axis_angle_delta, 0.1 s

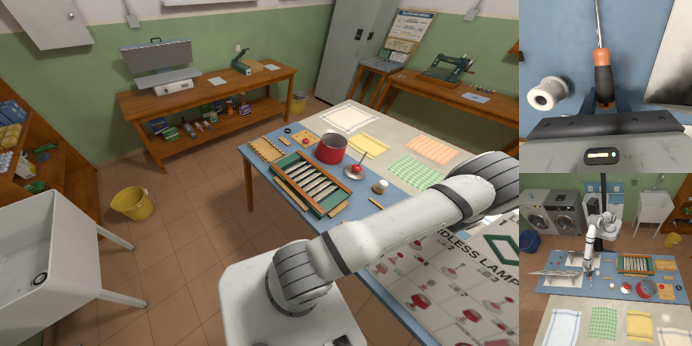R 42 -601 20, 0 -1 -100, -88 -47 1, 31. Base. Camera -2 125 772, 63 -21 -75, -32 -95 0

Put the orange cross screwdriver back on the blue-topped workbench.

position: 0.0 0.1 0.0; rotation: 0.90 0.43 -0.02 0.7; gripper: 4.4
base: 0.0 0.0 0.0
